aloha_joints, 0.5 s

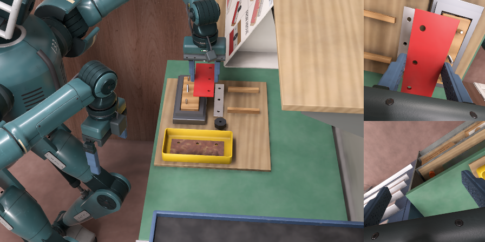R joints 121 39 -94 107 -62 98 -112, 392 -141 161, 0 0 -100, 0 100 0, 110. L joints 118 51 -106 99 -72 93 -23, 461 253 102, 1 0 -100, -94 -35 -1, 54. Torso joints 253. Base. Camera 895 -820 1049, -31 65 -69, 91 41 -2
[2.064, 0.885, -1.845, 1.726, -1.258, 1.631, -0.405, 0.49, 2.112, 0.686, -1.637, 1.859, -1.087, 1.716, -1.946, 1.00, 0.253, 0.000, 0.000, 0.000]

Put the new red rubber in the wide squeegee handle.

[2.088, 0.945, -1.830, 1.960, -1.226, 1.613, -0.223, 0.40, 2.112, 0.686, -1.637, 1.861, -1.089, 1.714, -1.945, 1.00, 0.254, 0.000, 0.000, 0.000]
